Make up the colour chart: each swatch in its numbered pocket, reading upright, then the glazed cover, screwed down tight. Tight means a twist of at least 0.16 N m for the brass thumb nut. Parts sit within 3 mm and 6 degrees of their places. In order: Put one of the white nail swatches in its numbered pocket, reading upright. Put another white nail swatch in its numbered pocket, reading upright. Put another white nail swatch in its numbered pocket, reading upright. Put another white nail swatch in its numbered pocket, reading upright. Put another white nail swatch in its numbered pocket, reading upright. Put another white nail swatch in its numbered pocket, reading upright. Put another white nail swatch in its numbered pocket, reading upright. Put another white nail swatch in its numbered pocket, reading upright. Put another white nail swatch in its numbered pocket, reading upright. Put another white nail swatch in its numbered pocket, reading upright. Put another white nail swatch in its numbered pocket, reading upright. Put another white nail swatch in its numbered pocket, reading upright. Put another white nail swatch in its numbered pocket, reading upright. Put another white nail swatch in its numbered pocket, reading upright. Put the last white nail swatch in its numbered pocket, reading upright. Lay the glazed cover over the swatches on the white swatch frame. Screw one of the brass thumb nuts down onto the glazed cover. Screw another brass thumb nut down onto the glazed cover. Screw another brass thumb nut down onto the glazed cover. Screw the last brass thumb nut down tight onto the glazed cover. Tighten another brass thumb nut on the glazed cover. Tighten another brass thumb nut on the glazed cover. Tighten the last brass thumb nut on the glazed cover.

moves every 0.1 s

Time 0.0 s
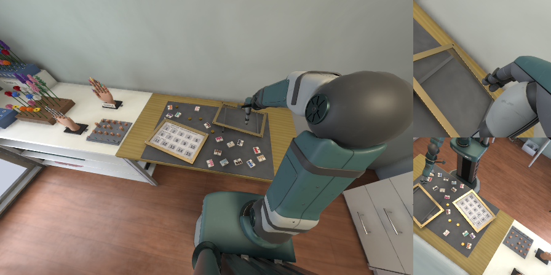C556 R551639384499600500509500600096t515488623i521606624m504606625e548535284

hold
R500498500
R500494500e500494500
R500488500e500487501
R500482500e500480501
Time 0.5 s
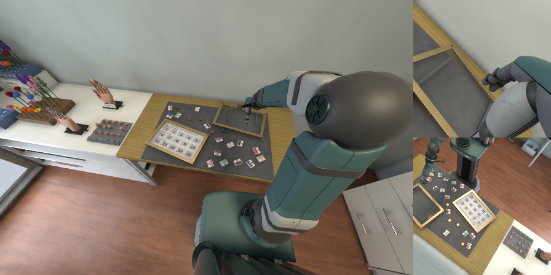C556 R551639384499600500509500600096t515488623i521606624m504606625e548535284

R500477500e500478499
R500471500e500477496
R500473500e500478497
R500477500e500478499
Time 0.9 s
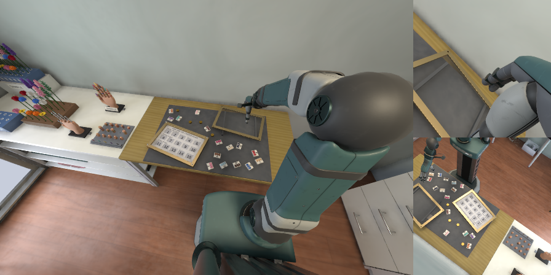C556 R551637384499600500509500600096t515488623i521606624m504606625e548534283

R500479500e500478500
R500480500e500478501
R500479500e500478501
R501479500e500478500
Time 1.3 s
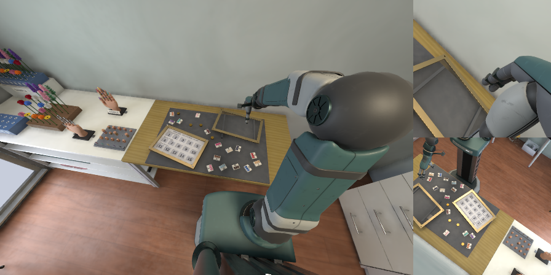C556 R551638384499600500509500600096t515488623i521606624m504606625e548534284

R501478500e500478499
R500478500e500478499
R500478500e500478500
R500478500e500478500
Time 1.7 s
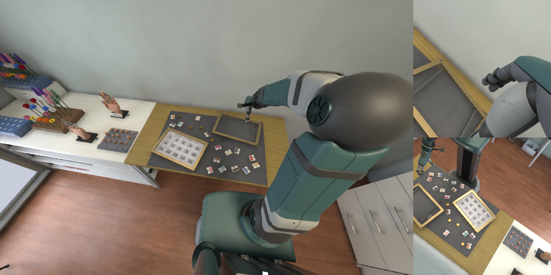C556 R551638384499600500509500600096t515488623i521606624m504606625e548534283

R500479500e500478500
R500479500e500478500
R500479500e500478501
R500482500e500478502
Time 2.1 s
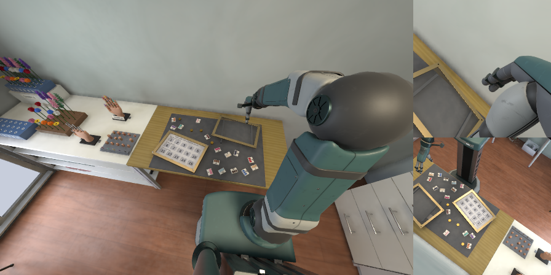C556 R551638384499600500509500600096t515488623i521606624m504606625e548534283

R500487500e500482504
R500493500e500490502
hold
hold
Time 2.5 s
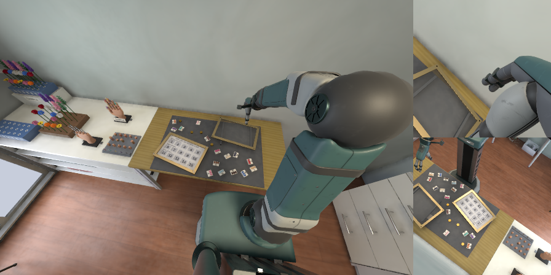C556 R551640384499600500509500600096t515488623i521606624m504606625e548535284

hold
hold
hold
B500500502
B500500508
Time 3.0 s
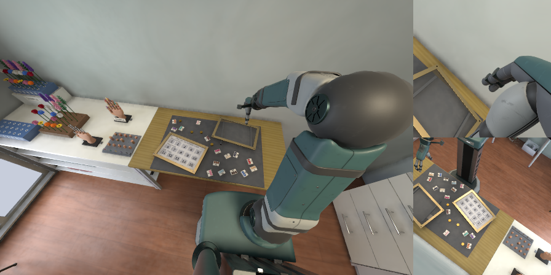C556 R551639384499600500509500600096t515488623i521606624m504606625e548535284

B500500516
B500500524
B500500531
R499500500 B500500538
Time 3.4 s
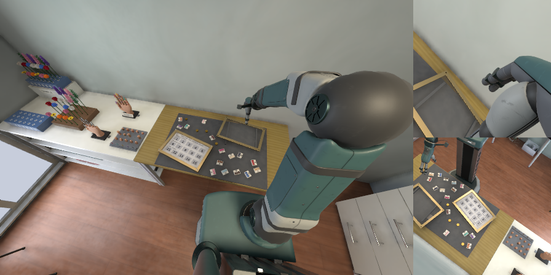C556 R551639384499600500509500600096t515488623i521606624m504606625e548535284

B500500545
B500500551
B500500557
B500500563
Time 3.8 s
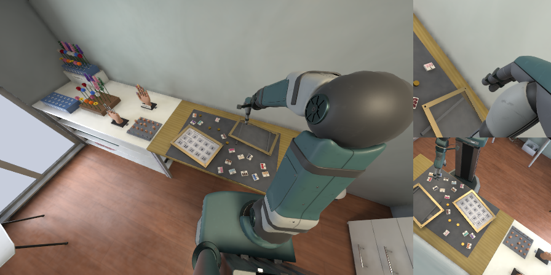C556 R551639384499600500508500600096t515488623i521606624m504606625e549535284

B500500568
B500500573
R499500500 B500500578
B500500581
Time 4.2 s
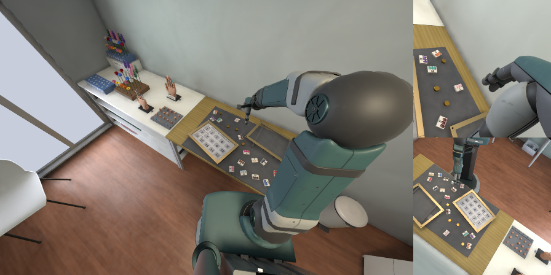C556 R551640384499600500508500600096t515488623i521606624m504606625e549535284

B500500584
B500500586
B500500589
B500500590
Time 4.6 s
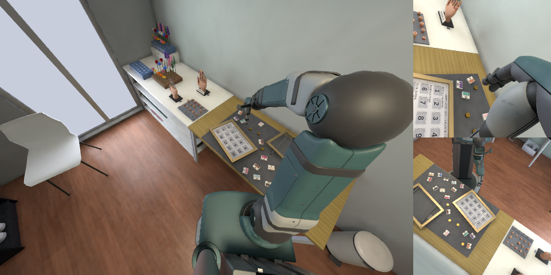C556 R551640384499600500508500600096t515488623i521606624m504606625e549535284

B500500590
B500500590
B500500589
B500500587
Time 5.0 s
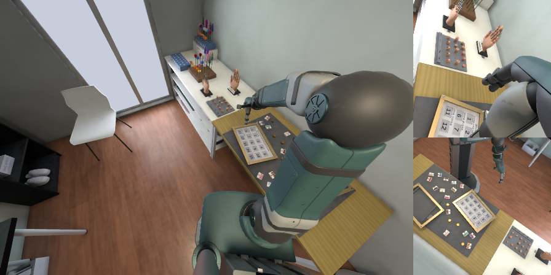C556 R551640384499600500508500600096t515488623i521606624m504606625e549535284

B500500585
B500500583
B500500579
B500500575
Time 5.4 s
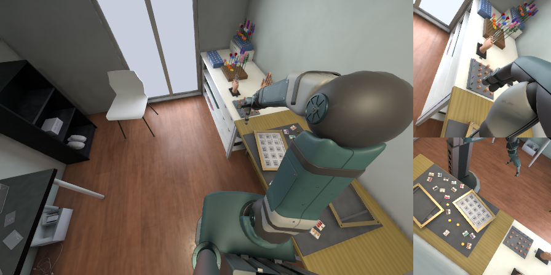C556 R551639384499600500508500600096t515488623i521606624m504606625e549535284

B500500570
B500500566
B500500560
B500500554
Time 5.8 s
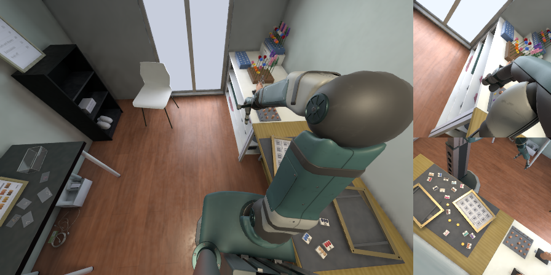C556 R551639384499600500508500600096t515488623i521606624m504606625e549535284

B500500548
R501500500 B500500541
B500500533
B500500526
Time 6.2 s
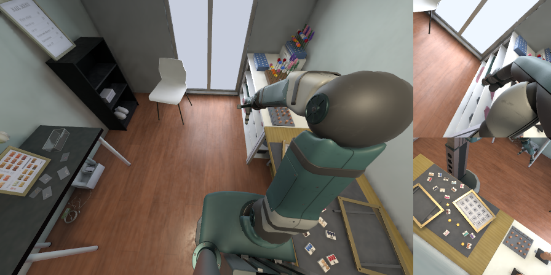C556 R551640384499600500508500600096t515488623i521606624m504606625e548535284

B500500519
B500500512
R501500499 B502500505
B509500501
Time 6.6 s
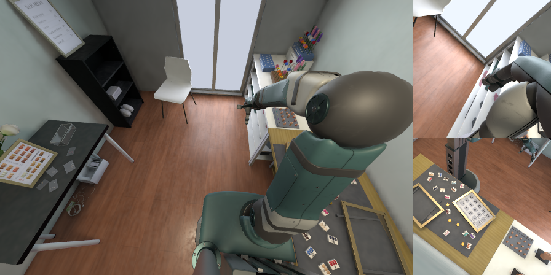C556 R552639384499600500509500600096t515488623i521606624m504606625e548535284

B522500499
B536500499
B548500500
R500501503 B557500500
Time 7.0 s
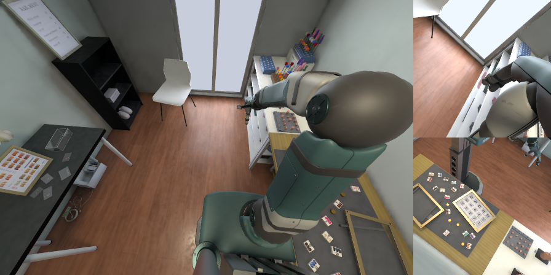C556 R552640384499600500509500600096t515488623i521606624m504606625e548535281

B563500500
B566500500
B565500501
B560500501
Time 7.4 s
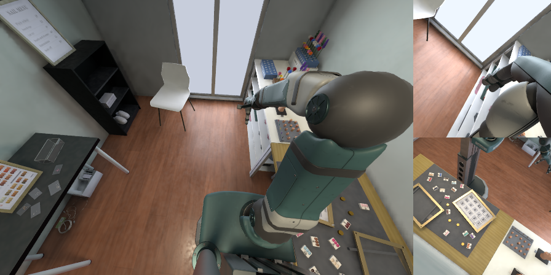C556 R551640384499600500509500600096t515488623i521606624m504606625e547535280

B552500501
B542500501
B529500500
B515500500
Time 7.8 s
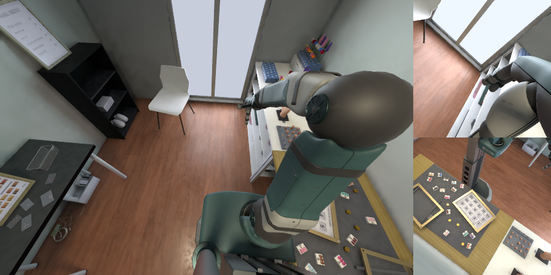C556 R551640384499600500509500600096t515488623i521606624m504606625e548535282

B504500498
B499500493
B499500485
B500500477
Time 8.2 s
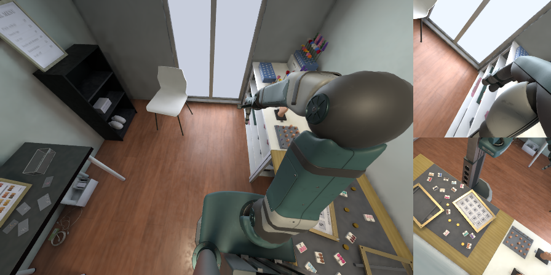C556 R552639384499600500509500600096t515488623i521606624m504606625e548535285

B500500470
R501500500 B500500463
B500500456
B500500450
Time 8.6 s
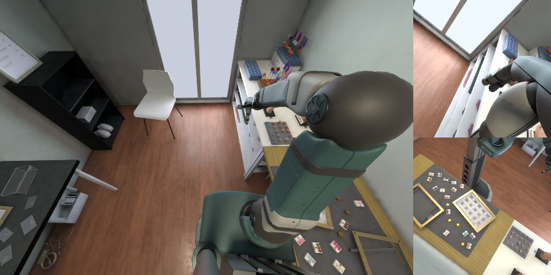C556 R552639384499600500509500600096t515488623i521606624m504606625e548535285

R501500501 B500500445
R501500500 B500500439
B500500433
B500500429
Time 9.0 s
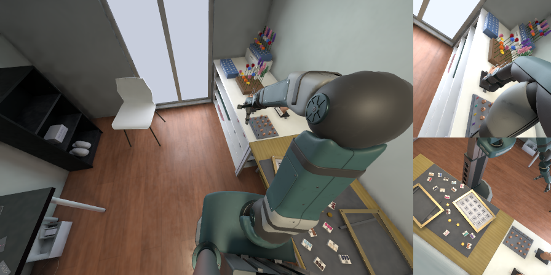C556 R552639384499600500509500600096t515488623i521606624m504606625e547535284

R501500500 B500500425
B500500421
B500500417
B500500415
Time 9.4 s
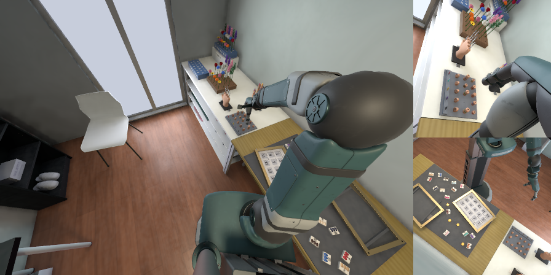C556 R552639384499600500509500600096t515488623i521606624m504606625e547535284

B500500413
B500500411
B500500410
B500500410
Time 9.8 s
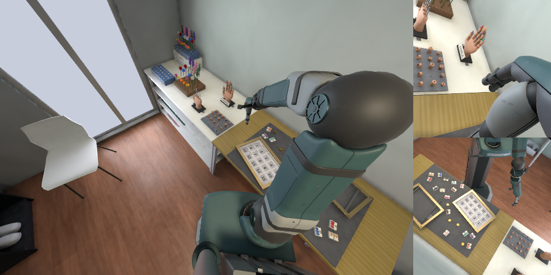C556 R552639384499600500509500600096t515488623i521606624m504606625e547535284

B500500410
B500500410
B500500412
B500500414
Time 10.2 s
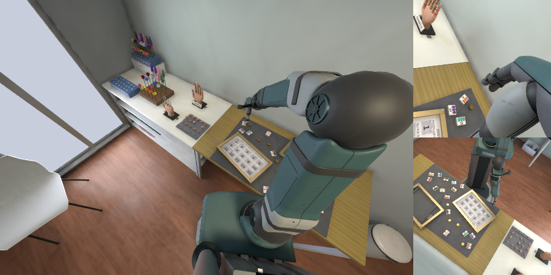C556 R552639384499600500509500600096t515488623i521606624m504606625e547535284

B500500418
B500500421
B500500424
B500500428
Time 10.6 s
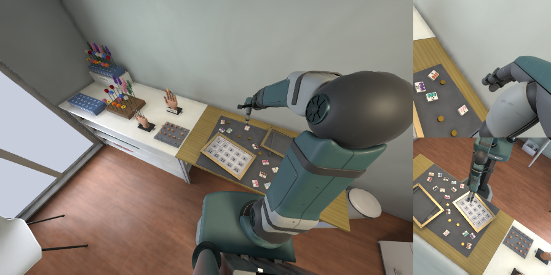C556 R552639384499600500509500600096t515488623i521606624m504606625e547535284

B500500433
B500500439
B500500445
R500500500 B500500451
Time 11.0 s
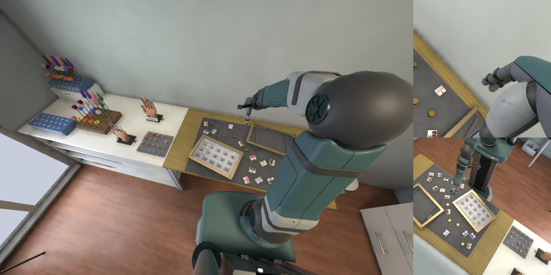C556 R552639384499600500509500600096t515488623i521606624m504606625e547535284

B500500457
B500500463
B500500470
R499500500 B500500477
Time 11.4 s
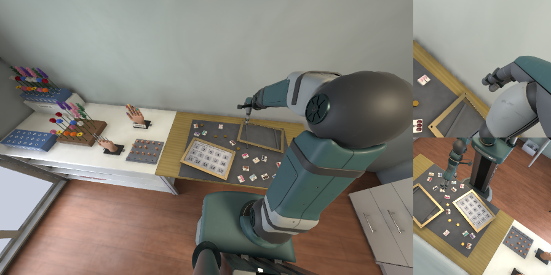C556 R552639384499600500509500600096t515488623i521606624m504606625e547535284

B500500485
B500500492
hold
hold
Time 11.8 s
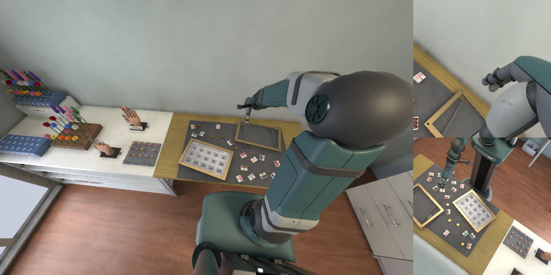C556 R552640384499600500509500600096t515488623i521606624m504606625e548535284

hold
R504506497500498498500
R509514492501496496500
R518527485502493492500
R525538478503491488500
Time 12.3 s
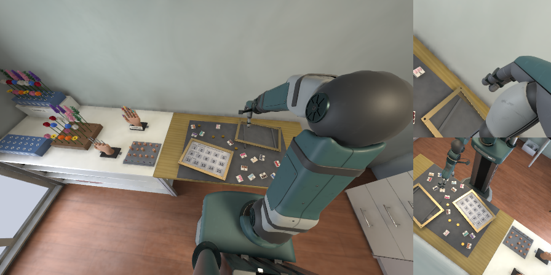C556 R555645382505600502503498600096t515488623i521606624m504606625e549535285

R529546473503488485500
R530549470502488483500
R529551469502488482500
R528551468502488482500
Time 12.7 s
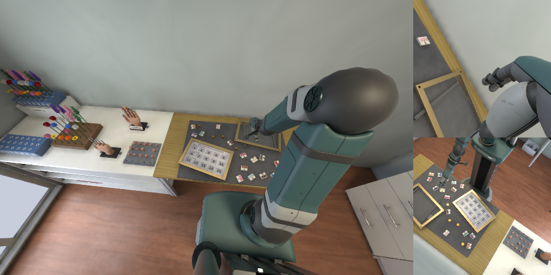C556 R568665370527596508486495599096t515488623i521606624m504606625e553539294

R525548468501488482500
R522544470500490483500
R517534477500493487500
R511521486500496492500
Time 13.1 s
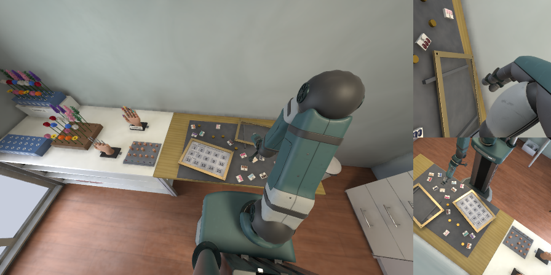C556 R577682359546588515471499596096t515488623i521606624m504606625e560548308

R506510493500498496500
hold
hold
hold
hold
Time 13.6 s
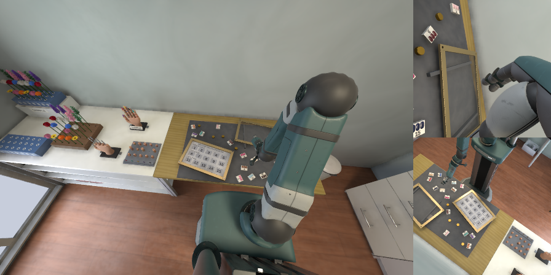C556 R579685357549586516470500595096t515488623i521606624m504606625e561550310

hold
Ri499500500m500493500
Ri497500500m500467494
Ri495500500m501444473
Ri495500500m502448457
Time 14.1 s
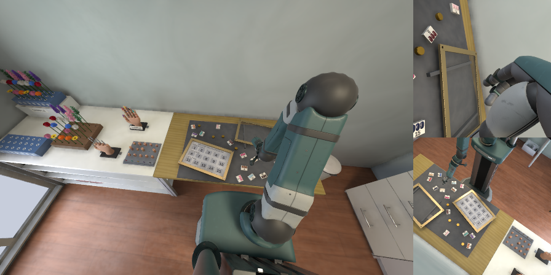C556 R579685358549586516470500595080t515488623i517605624m504561610e561550310

Rm502471460
Rm501491477
Rm500497491
Rm500499494
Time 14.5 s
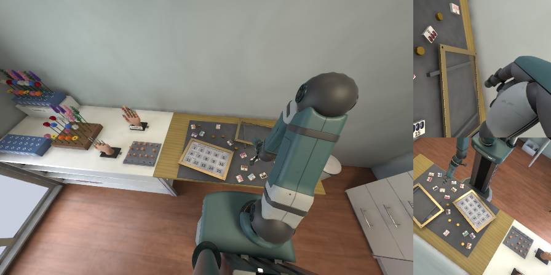C556 R579685358549586516470500595072t515488623i515605624m506543578e561550310

hold
hold
hold
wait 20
R495506496500505506500t500511502i500483502
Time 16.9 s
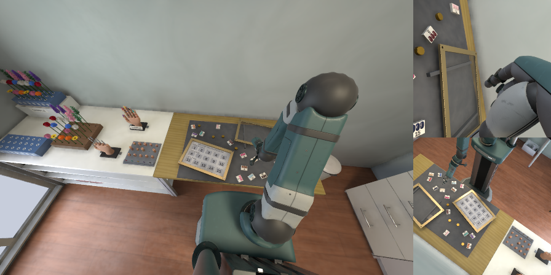C556 R579685357549586515470500595071t515488623i515605624m506543574e561550310

R489514491499511513500
R480525483498520523500t500513501i500485501
R475534478498527529500t500510500i500490500
R477539480498526526500t500509500i500490500
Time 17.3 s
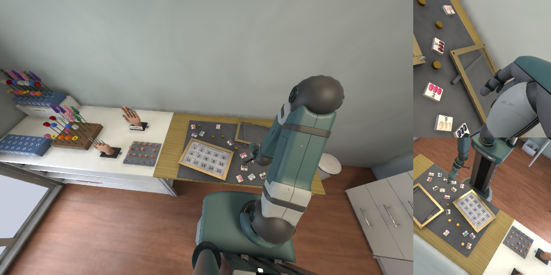C556 R570696350521598502501498600046t515503625i515585626m506543574e562555316

R484541486498519518500t500510500i500491500
R491541493499510509500t500510500i500496500
R496542497t500509500i500497500
R499542500t500501499i500494499
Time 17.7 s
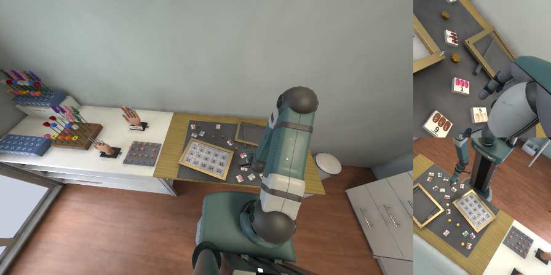C556 R566714347509600499513500599031t515514625i515578626m506543574e564571328

R500542500500500500500t501512498i502482497m500500498
R500541500t500502499i500496499m500501500
R500539500t500501500i500505500
R500531500m500500501
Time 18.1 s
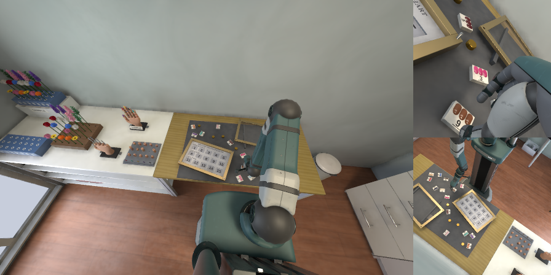C556 R566728347509600499514500599024t516518624i516571624m506544574e566589337

R500521500i499506501
R500510500
R500503500
R500500500
hold
R500501500t500506500i500495500
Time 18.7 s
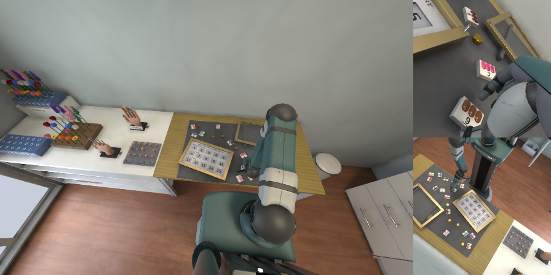C556 R566734347509600499513500599029t515517624i515577625m506543574e566596339

R501506500
R501510499i500495500
R501508499t500504500i500495500
Rt500503500i500495500
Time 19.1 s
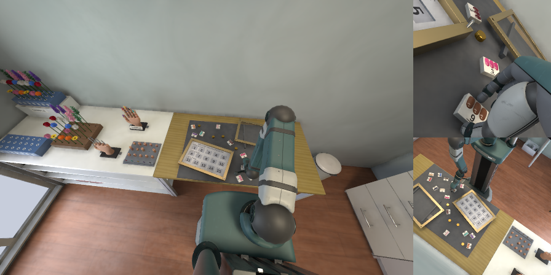C556 R566737346509600499514500599020t516522624i515572626m506543574e567599339

R500500500t500503500
R500500500500501501500i500496499
R501500500501509506500t500506498i501493498m500500497
R503500500503519512500t500507498i501493498
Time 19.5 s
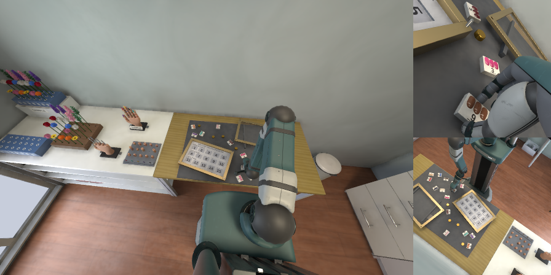C556 R566737346506600499518500598018t515524624i515569625m506543573e567599339

R504500499507528518500t501508499i501492499m500500497
R504500498510533521500m500500497
R503501496513534522500m500500497
R503502495517534522500m500500497
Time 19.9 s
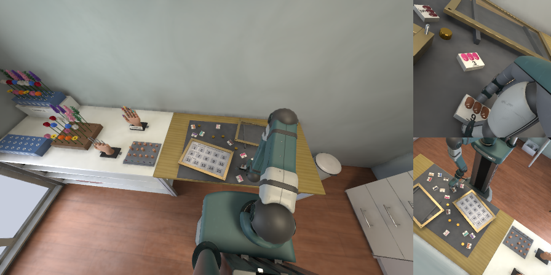C556 R566737347480597514558500582017t515524624i516569626m506543569e571603339

R502503494521531521500
R502503494523528519500m500500497
R501503495523522516500
R501503496521516513500m500500497
